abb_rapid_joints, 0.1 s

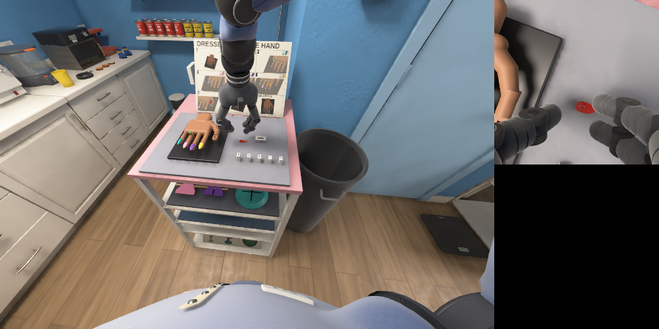R joints 137 16 -116 123 -57 17 -86, 623 47 87, 23 5 -97, 21 -98 0, 30, tips 0 -27 176, 15 25 178, -15 25 178. Torso joints 477. Camera 134 0 431, 67 2 -74, 3 -100 0
MoveAbsJ [136.9,15.9,-116.2,123.2,-56.7,17.5,-86.4], vmax, fine, tool0;
g_MoveTo 30.0;
Set_thumb [0.0,-27.4,176.3];
Set_index [15.2,25.5,177.8];
Set_middle [-15.2,24.9,177.9];
Set_torso [477.1];

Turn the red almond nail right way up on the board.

MoveAbsJ [136.6,17.7,-116.2,124.2,-54.8,15.9,-95.2], vmax, fine, tool0;
Set_thumb [0.0,-27.1,175.9];
Set_index [15.2,25.8,177.9];
Set_middle [-15.2,25.3,178.0];
